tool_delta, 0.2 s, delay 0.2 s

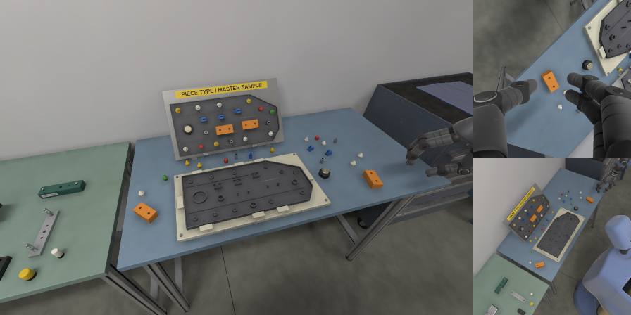R 550 429 429, -36 91 18, -80 -41 44, 45, tips 0 -35 177, 15 33 178, -15 33 178. Head -2 43. Camera 595, 0 68 73, 100 1 0

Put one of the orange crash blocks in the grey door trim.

R496525538495509491501t500500500i500500500m500500500
